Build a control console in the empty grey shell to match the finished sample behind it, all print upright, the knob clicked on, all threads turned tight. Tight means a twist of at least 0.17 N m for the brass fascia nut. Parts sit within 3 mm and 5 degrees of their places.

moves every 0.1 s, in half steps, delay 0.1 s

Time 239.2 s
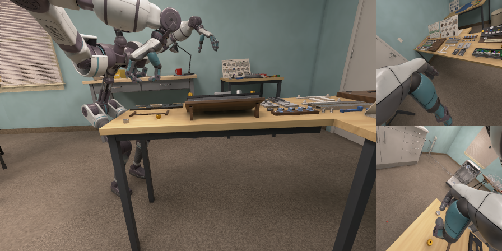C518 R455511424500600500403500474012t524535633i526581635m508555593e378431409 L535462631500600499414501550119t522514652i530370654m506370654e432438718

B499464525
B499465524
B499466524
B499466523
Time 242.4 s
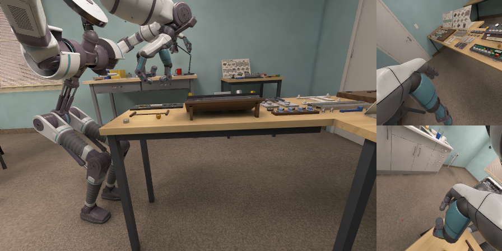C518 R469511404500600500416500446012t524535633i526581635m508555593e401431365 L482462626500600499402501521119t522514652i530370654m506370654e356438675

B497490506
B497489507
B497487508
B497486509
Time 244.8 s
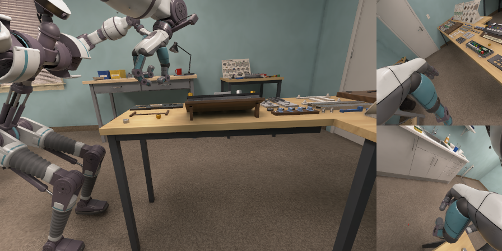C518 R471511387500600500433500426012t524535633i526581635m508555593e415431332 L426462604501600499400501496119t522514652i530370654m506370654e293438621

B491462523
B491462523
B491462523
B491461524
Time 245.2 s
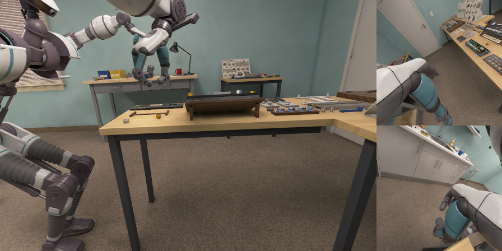C518 R473511382500600500438500421012t524535633i526581635m508555593e421431324 L412462595501600500401501488119t522514652i530370654m506370654e279438603

B490460524
B490460524
B490460525
B490460525
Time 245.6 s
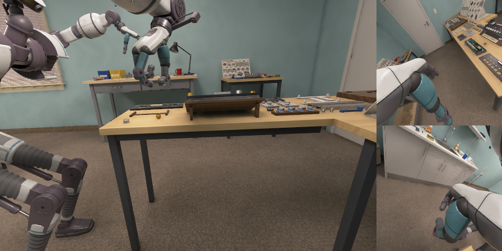C518 R474511377500600500444500417012t524535633i526581635m508555593e427431315 L398462585501600500402501481119t522514652i530370654m506370654e265438583

B490459525
B490459525
B490459525
B490458525
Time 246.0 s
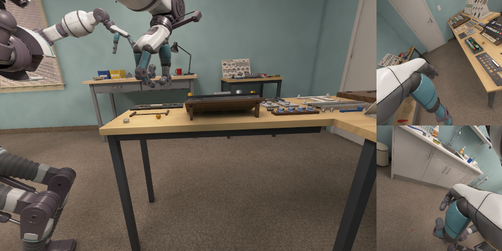C518 R477511372500600500451500413012t524535633i526581635m508555593e434431307 L385462574501600500404501474119t522514652i530370654m506370654e252438562

B490458526
B490459526
B490459525
B490459525
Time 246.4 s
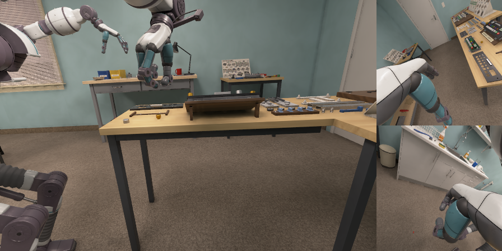C518 R479511367500600500457500409012t524535633i526581635m508555593e442431299 L372462562501600500406501466119t522514652i530370654m506370654e240438539

B490459525
B491459525
B491459524
B490460524
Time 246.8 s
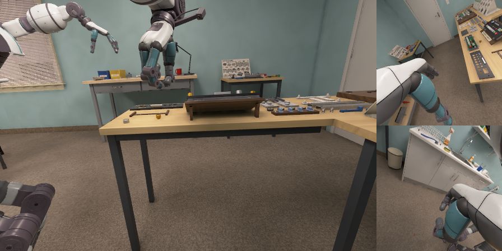C518 R482511363500600500464500407012t524535633i526581635m508555593e450431292 L360462549501600500409501459119t522514652i530370654m506370654e231438516

B490461524
B490461524
B491461524
B491462524
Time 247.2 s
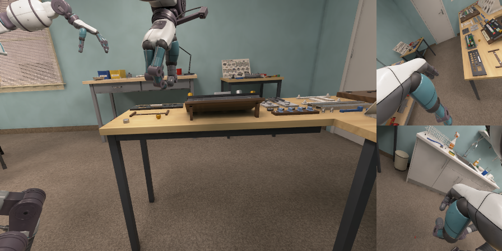C518 R485511359500600500471500404012t524535633i526581635m508555593e458431286 L351462537501600500412501453119t522514652i530370654m506370654e223438493

B491463523
B491463522
B491464522
B491465522
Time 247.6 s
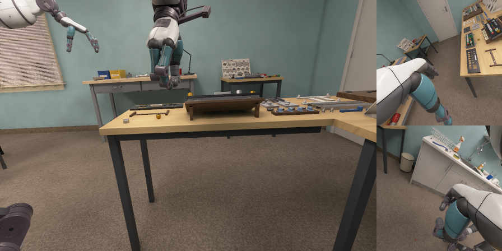C518 R489511355500600500478500402012t524535633i526581635m508555593e467431280 L342462522501600500415501447119t522514652i530370654m506370654e218438470

B492466521
B492466520
B492467520
B492468520
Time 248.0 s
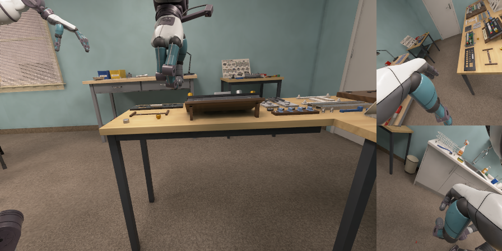C518 R492511352500600500484500401012t524535633i526581635m508555593e475431276 L335462509501600500419501441119t522514652i530370654m506370654e214438450

B492469519
B493471518
B493472517
B493473517
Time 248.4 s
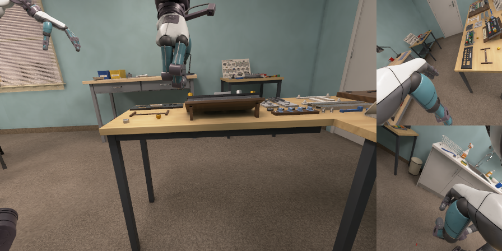C518 R495511350500600500490500400012t524535633i526581635m508555593e483431273 L329462497501600500423501437119t522514652i530370654m506370654e212438431

B493473516
B494475515
B494476515
B494477514
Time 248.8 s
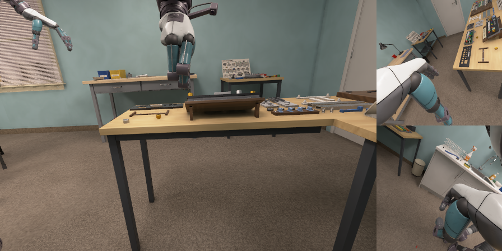C518 R498511348500600500495500400012t524535633i526581635m508555593e489431270 L325462487501600500426501433119t522514652i530370654m506370654e211438415

B495479513
B495480512
B495481512
B496483511
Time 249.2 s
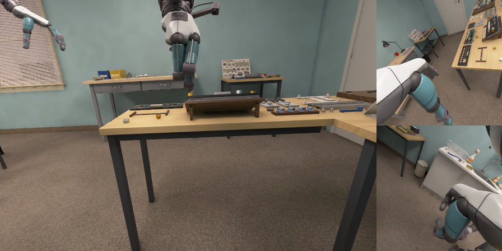C518 R500511346500600500498500400012t524535633i526581635m508555593e495431268 L322462479501600500428501431119t522514652i530370654m506370654e211438401

B496485510
B496486508
B496487508
B497488507
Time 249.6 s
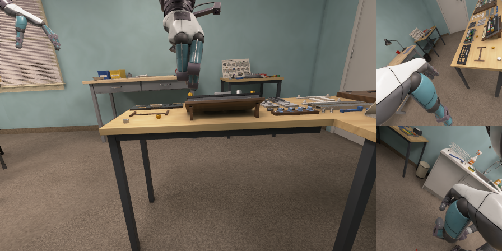C518 R501511345500600500502500400012t524535633i526581635m508555593e499431267 L319462472501600500430501428119t522514652i530370654m506370654e211438391

B498490506
B498491505
B498493505
B498494504
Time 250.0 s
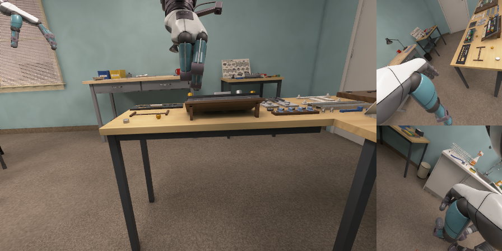C518 R503511344500600500504500400012t524535633i526581635m508555593e502431266 L318462468501600500432501427119t522514652i530370654m506370654e212438385

B499496502
hold
B500499501
hold
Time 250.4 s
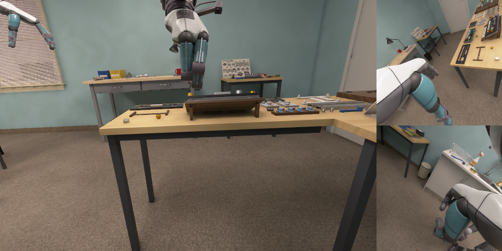C518 R503511344500600500504500400012t524535633i526581635m508555593e503431266 L318462467501600500432501427119t522514652i530370654m506370654e212438383

hold
hold
hold
hold
hold
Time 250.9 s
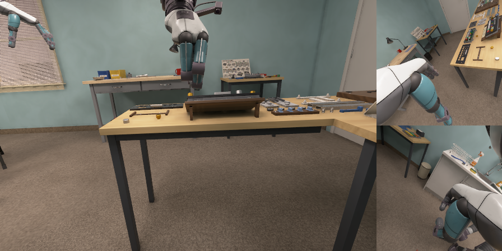C518 R503511344500600500504500400012t524535633i526581635m508555593e503431266 L318462467501600500432501426119t522514652i530370654m506370654e212438382

R500506500e507520496 L500506500
R500516500e516550495 L501516502e502510499
R500530500e517558497 L503528501e503518498
R503540501e512550500 L503538501e504526495
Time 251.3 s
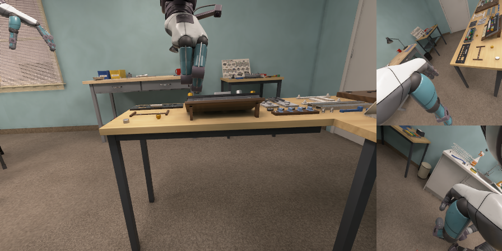C518 R503513344500600500504500400012t524535633i526581635m508555593e504436265 L318464467501600500432501426119t522514652i530370654m506370654e212439382

R501548502498500501500e509548504 L501546502498500501500e504532495
R501554502e509550504 L499554503e504536495
R501552502e508548502 L501552502e503538493
R500546500e507544500 L502544499e503540493
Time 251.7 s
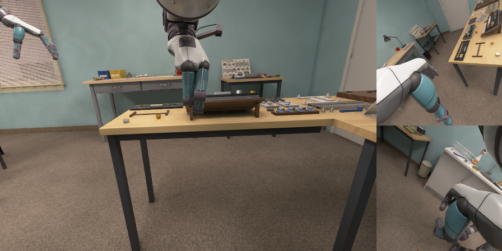C518 R503523345499600499504500400012t524535633i526581635m508555593e507447266 L318474467500600499432500426119t522514652i530370654m506370654e213446381

R500544500e507544500 L500544500e504540495
R500544500e508544502 L500544500e504540495
R500540500e507542500 L500542500e504540495
R500538500e507542500 L500540500e504540495
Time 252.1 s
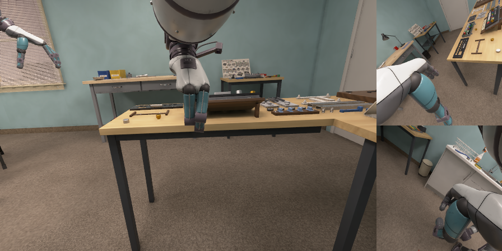C518 R503535345499600499504499400012t524535633i526581635m508555593e508457266 L318485467500600499432500426119t522514652i530370654m506370654e213455380

R500542500e508544502 L500542500e504540495
R500540500e507542500 L500538500e505538497
R500538500e507540500 L500538500e505538497
R500536500e507538500 L500536500e505538497
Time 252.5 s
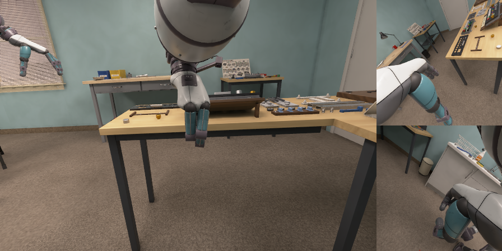C518 R503543345499600500504500400012t524535633i526581635m508555593e510466266 L318494467500600500432500426119t522514652i530370654m506370654e214464379

R500536500e507538500 L500536500e506538494
R500538500e507540500 L500538500e506540494
R502540499e507542500 L500540500e504544495
R500538500e507540500 L499540498e504544495
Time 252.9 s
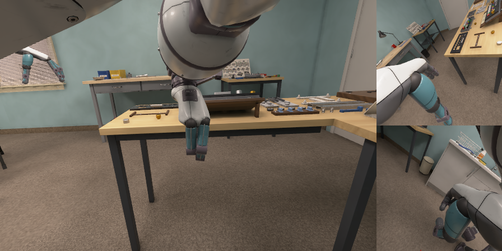C518 R503551345499600500504500400012t524535633i526581635m508555593e512475267 L318501467500600500432500426119t522514652i530370654m506370654e215472378

R499538498500500500500e507540500 L497540499e503542493
R499536498e506538499 L497534499e503542493
R500528500e506536499 L499526498502500499500e504542495
R500516500e503526498 L499518498e502530496
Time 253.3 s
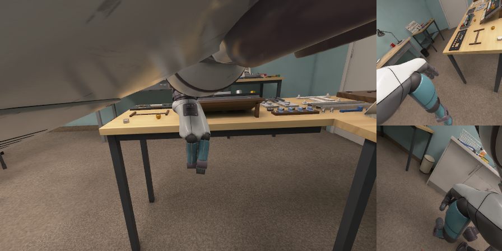C518 R503560344499600500504500400012t524535633i526581635m508555593e513483266 L318510467500600500432500426119t522514652i530370654m506370654e216482376

R499506498 Le501512497
hold
L499500498
hold
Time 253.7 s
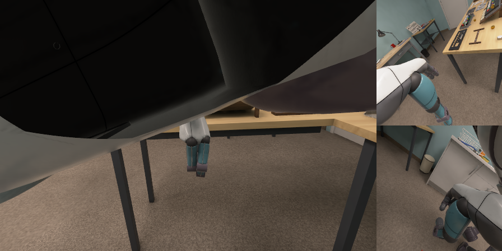C518 R503561344499600500504500400012t524535633i526581635m508555593e514487266 L318512467501600501432501426119t522514652i530370654m506370654e217485376

hold
R498514501
R496532500502500499500
R490556499
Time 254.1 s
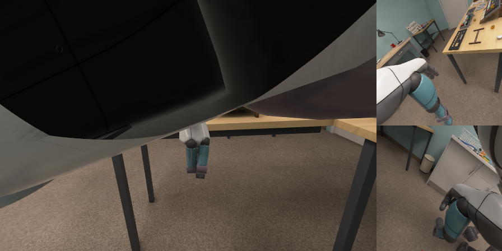C518 R503563344499600500504500400012t524535633i526581635m508555593e514487266 L318512467501600500432501426119t522514652i530370654m506370654e216485375

R487574499e509528514
R484596501e509532522
R481610500e512542526
R480618498500494500500e513548528
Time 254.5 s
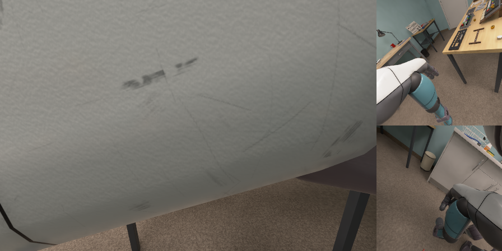C518 R499581344500600500504500400012t524535633i526581635m508555593e516493269 L318512467501600500432501426119t522514652i530370654m506370654e217486375

R480620498500488500500e512552530
R478618499501480502500e508550535 Le501502502
R478618499502474499500e506546539
R477618500502468499500e506550539
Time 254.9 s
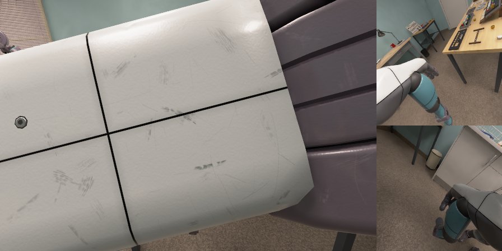C518 R495607344500600499516499401012t524535633i526581635m508555593e518504277 L318512467501600500432501426119t522514652i530370654m506370654e216485375

R474618500502464499500e503554543
R471616499502462499500e499552550
R467616500502460499500
R460614499501458497500
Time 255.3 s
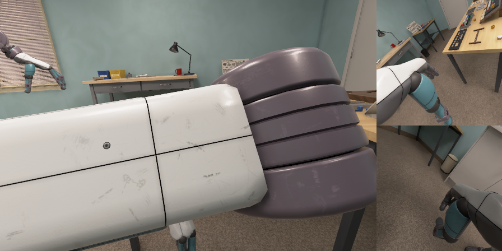C518 R489633344500600499542499409012t524535633i526581635m508555593e519515288 L318512467501600500432501426119t522514652i530370654m506370654e216486376

R454612498502456496500e487562565
R448608497503456498500e482562566
R444606497502456499500e478568566
R440602498501456497500e473574569
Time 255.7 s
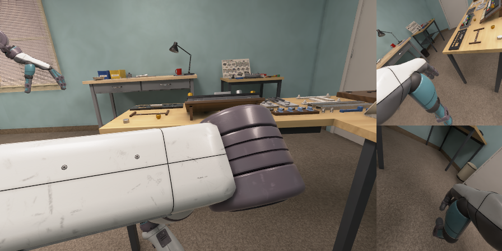C518 R480655344502600500566499425012t524535633i526581635m508555593e516529302 L318512467501600500432501426119t522514652i530370654m506370654e216485376

R438598499501456497500e470588554
R436596500501456497500e472610527
R435596498502458499500e474630493
R437600497502460499500e470632486
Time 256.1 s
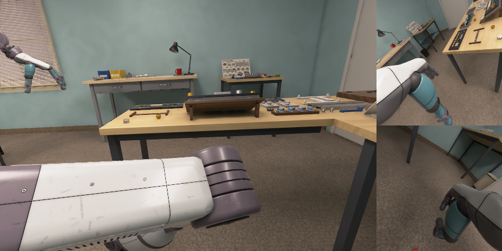C518 R465679343503600499589497454012t524535633i526581635m508555593e510549313 L318512467501600500432501426119t522514652i530370654m506370654e216485376

R442604498501460497500e458608512
R448608500501462497500e449586535
R452612499503466498500
R462616500502468499500e451590500
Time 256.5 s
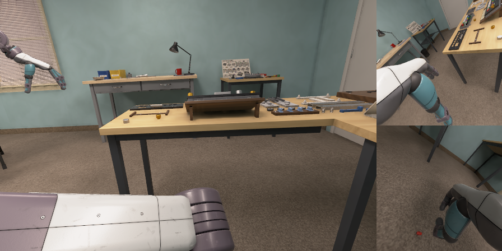C518 R453703343504600499598496481012t524535633i526581635m508555593e501573316 L318512467501600500432501426119t522514652i530370654m506370654e216486375

R474616500502472499500e453588489
R486602500502480499500e457568496
R494584501502486499500e463550502
R503558501e477532500
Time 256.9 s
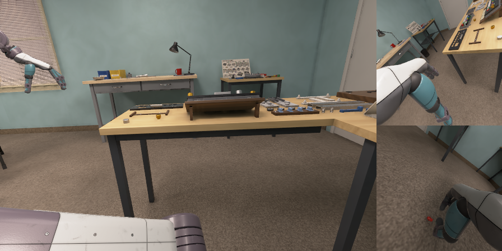C518 R448724343505600500600495499012t524535633i526581635m508555593e490591317 L318512467501600500432501426119t522514652i530370654m506370654e216486375

R503532501
R500514500
R500504500
hold
